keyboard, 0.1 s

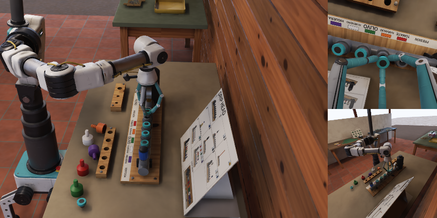R -51 896 1292, 0 100 0, 32 0 95, 26, tips 0 -18 199, 17 10 199, -18 11 199. Base. Camera 1024, 1 56 83, 100 -2 0

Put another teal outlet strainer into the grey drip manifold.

> f6 x15
